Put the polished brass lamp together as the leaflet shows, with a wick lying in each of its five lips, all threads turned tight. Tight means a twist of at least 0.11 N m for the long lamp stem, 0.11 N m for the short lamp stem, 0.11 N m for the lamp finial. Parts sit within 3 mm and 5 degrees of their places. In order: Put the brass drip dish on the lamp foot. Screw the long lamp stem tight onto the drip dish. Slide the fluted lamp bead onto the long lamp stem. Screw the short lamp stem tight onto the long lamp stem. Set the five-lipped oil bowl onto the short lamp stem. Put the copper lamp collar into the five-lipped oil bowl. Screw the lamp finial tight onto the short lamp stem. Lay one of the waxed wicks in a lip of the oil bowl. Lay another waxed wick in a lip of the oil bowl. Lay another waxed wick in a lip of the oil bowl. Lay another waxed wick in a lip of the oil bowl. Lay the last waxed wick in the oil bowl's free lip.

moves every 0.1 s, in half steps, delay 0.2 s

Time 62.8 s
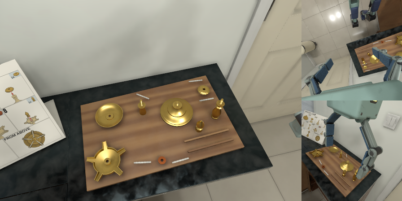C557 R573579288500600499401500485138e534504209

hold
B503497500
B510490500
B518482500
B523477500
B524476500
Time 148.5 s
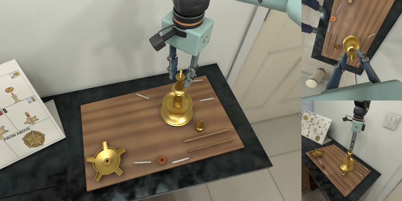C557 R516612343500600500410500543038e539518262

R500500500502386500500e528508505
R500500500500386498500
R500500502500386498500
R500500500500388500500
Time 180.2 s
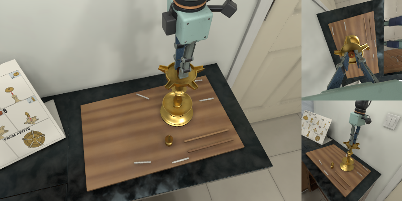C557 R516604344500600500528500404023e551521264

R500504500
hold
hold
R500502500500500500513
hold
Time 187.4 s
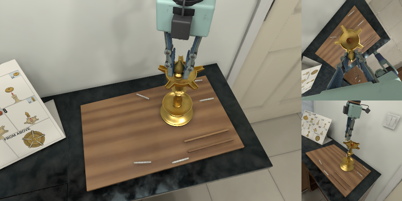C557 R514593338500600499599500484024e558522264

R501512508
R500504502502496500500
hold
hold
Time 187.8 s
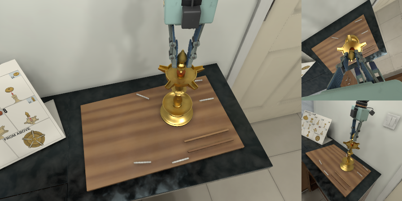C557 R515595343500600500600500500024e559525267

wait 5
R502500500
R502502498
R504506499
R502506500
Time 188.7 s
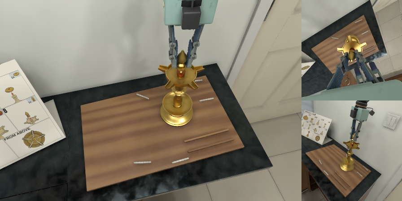C557 R516596343500600500600500500024e559525267

R500508500
R498508500
R500508500
R500508500
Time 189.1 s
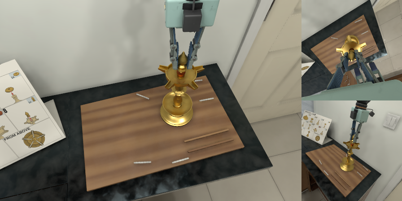C557 R516598343500600500600500500024e560525267

R500506500
hold
hold
R500504500500548500500
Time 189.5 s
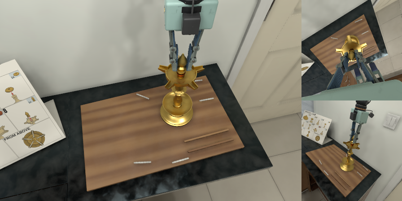C557 R516599343500600500600500500024e560525267

R500504500500596500500
R500504500500610500500e479484487
R500504500500612502500
R500504500500614502500
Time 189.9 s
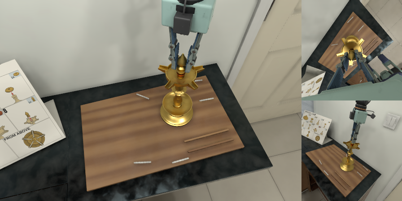C557 R516599343500600500584500446024e556523265

R500504500500612502500
R500504500500612502500
R500504500500612502500
R500504500500614502500
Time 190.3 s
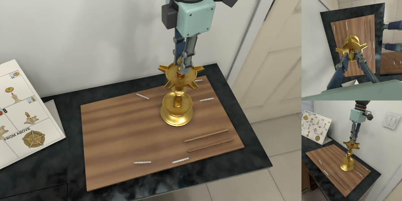C557 R516599343501600500515500401024e550520263

R500504500500612502500
R500504500500614502500e485494492
R500504500502614502500
R500504500502614502500
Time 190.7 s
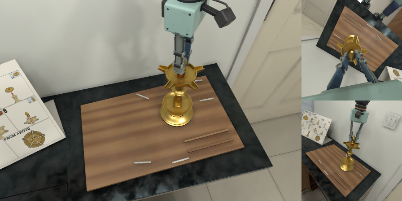C557 R516599343501600500435500424024e545518262

R500504500502614502500
R500504500502614502500
R500504500502612502500
R500504500502612502500
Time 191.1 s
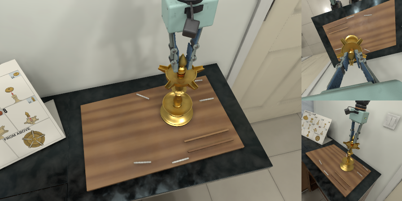C557 R516599343501600500400501500024e540517260

R500504500502612502500
R500504500502614502500e491496495
R500504500502614502500
R500504500502612502500
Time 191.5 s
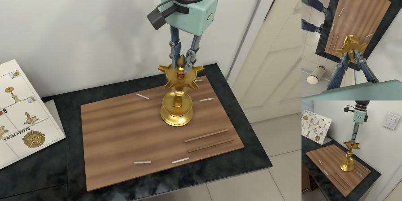C557 R516599343501600500434501576024e537516259

R500504500502612502500
R500504500502612502500
R500504500502614502500
R500504500502614502500
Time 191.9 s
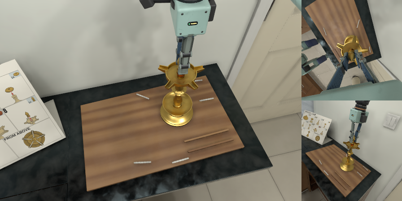C557 R516599343501600499524500597024e533516259

R500504500502614502500
R500504500502612502500
R500504500502604502512
R500504500502566500500
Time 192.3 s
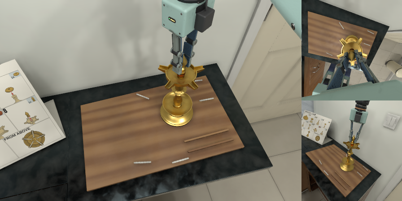C557 R516599343500600499584500554024e529515258

R500504500502522500500
R500500500
hold
hold
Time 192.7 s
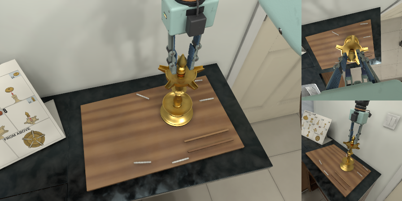C557 R516600343500600500596500528037e528515257

R500500500500452500500
R500500500500402500500e522500505
R502500500500384498500
R500500500500384498500
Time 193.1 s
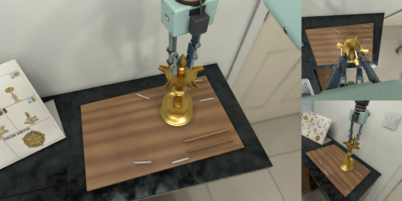C557 R516600343500600500579500561037e530515258

R498500500500384500500
R500500500500384500500
R502500500500384500500
R500500500500382498500
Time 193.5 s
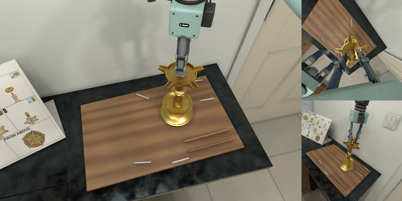C557 R516600343500600500503500600037e533515258

R500500500500384498500
R500500500500384500500e524504505
R500500500500384500500
R500500500500384500500
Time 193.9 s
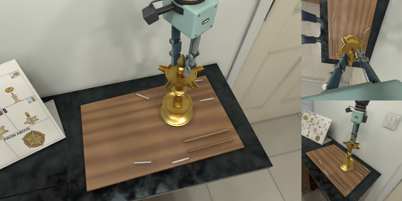C557 R516600343500600500417500556037e537516259

R498502500500384498500
R500502500500384498500
R500500500500384500500
R500498500500384500500e527508509
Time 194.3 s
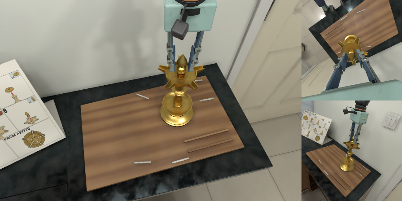C557 R516600343500600500402500481037e541517260

R500500500500386498500
R502502500500384498500
R500500500500384500500
R500500500500382500500
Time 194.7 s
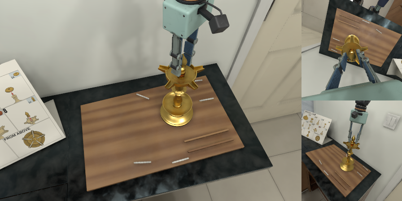C557 R516600343500600500453500412037e546518262

R500500500500384500500
R498500500500384500500e529514512
R500502500502386498500
R502502500502390498475
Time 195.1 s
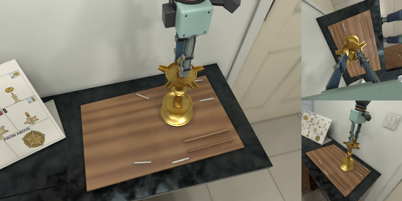C557 R516600343500600500539500408037e552521264

R500500498500432500500
hold
R500500500500498500500
hold
